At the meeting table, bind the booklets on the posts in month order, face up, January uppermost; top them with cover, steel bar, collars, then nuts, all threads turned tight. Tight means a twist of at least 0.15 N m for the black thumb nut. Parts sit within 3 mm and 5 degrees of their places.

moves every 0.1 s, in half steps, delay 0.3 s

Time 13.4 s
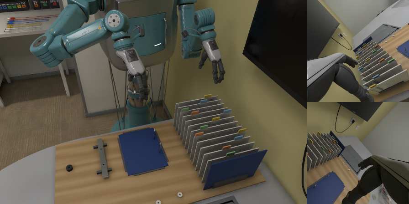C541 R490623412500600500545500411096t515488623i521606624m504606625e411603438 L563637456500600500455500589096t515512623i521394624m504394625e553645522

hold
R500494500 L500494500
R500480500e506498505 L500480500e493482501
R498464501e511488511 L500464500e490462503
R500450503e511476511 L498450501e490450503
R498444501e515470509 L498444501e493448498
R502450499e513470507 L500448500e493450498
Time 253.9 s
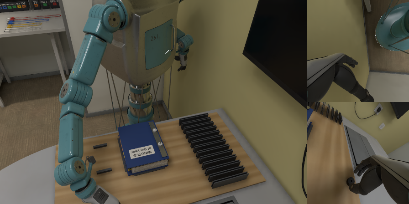C541 R469698338500600500589500453033t515523624i524570625m506571625e435633414 L540702581447559561435425515096t515512623i521394624m504394625e507634609

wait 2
R498508501
R498518501
R500522500
R500520500
R500516500
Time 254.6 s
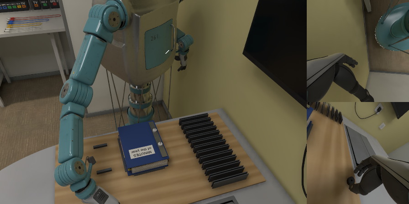C541 R469700338500600500589500454033t515523624i524570625m506571625e436633414 L540702581447559561435425515096t515512623i521394624m504394625e507634609

R500514500
R500510500
hold
hold
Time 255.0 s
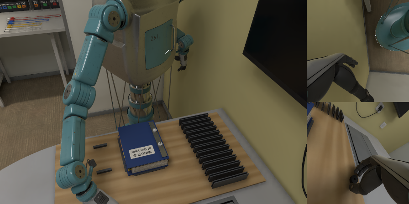C541 R469703338500600500589500454033t515523624i524570625m506571625e438633413 L540702581447559561435425515096t515512623i521394624m504394625e507634609

Rt500502500i500497500m500498500
Rt500504500i500495500m500496500
Rt500504500
Rt500504500i500495500m500496500
R500500500t500504500i500495500m500496500
Ri500495500m500496500
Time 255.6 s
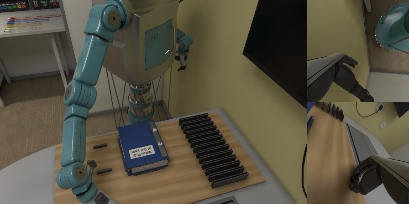C541 R469704338500600500589500454028t515525624i524567625m506569625e439633413 L540702581447559561435425515096t515512623i521394624m504394625e507634609

Rt500504500i500494499m500496500
Rt500499500i500499499m500496500
Rm500496500
Rt500505499i499497500m500500499
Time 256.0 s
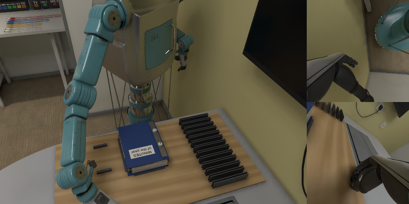C541 R469704338500600500589500454021t515528624i524563626m506564625e439633413 L540702581447559561435425515096t515512623i521394624m504394625e507634609

Rt501511498i499494499m500499499
Rt501509498i499496499m500500499
Rt501508498i499495499m500498499
Rt501508498m500497499
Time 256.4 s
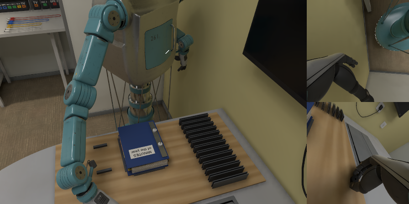C541 R469704338500600500589500454020t515528624i524562626m506563625e439633413 L540702581447559561435425515096t515512623i521394624m504394625e507634609

hold
Ri499494498
Rt501509498
R501500502m500497499
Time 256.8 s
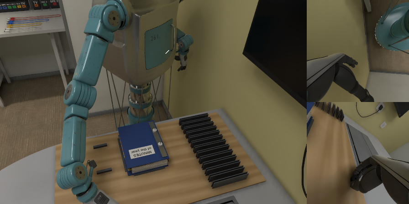C541 R469704338500600500589500454018t515529624i524562626m506563625e439633413 L540702581447559561435425515096t515512623i521394624m504394625e507634609

R509488511504492499500
R517476525506484498500
R529466544508472497500t501510498
R537462565508462497500m500496499
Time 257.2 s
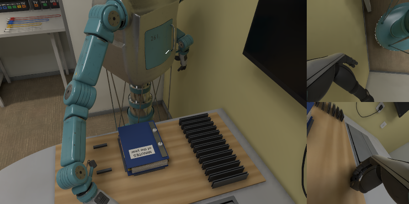C541 R469704338500600500589500454018t515529624i524561626m506563625e439633413 L540702581447559561435425515096t515512623i521394624m504394625e507634609

R543458578508454497500t501511497i499494498
R547458587506452495500i499493498
R548458592506452495500m500496498
R546458596505452496500
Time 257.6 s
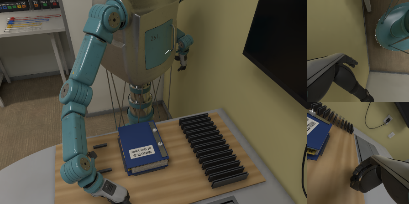C541 R476697349501600505597500475018t515529624i524562626m506563625e435634415 L540702581447559561435425515096t515512623i521394624m504394625e507634609

R544462600505450496500
R544466603503450498500
R544470605502452496500
R545474607500452497500
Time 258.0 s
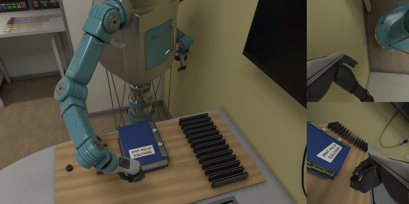C541 R485689365501600508600499505017t515530624i525561626m506563625e429636420 L540702581447559561435425515096t515512623i521394624m504394625e507634609

R544480610498452497500
R543486611498454497500
R541492612498456497500
R539494606495458496500
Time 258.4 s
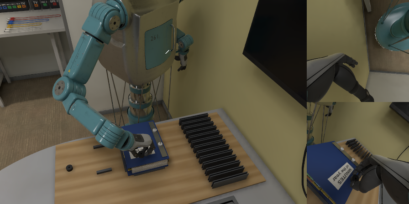C541 R494683387500600508592497539017t515530624i525561626m506562625e426637423 L540702581447559561435425515096t515512623i521394624m504394625e507634609

R531498590493466498500
R524502570496474498500
R518506552498480497500
R513508540498486497500
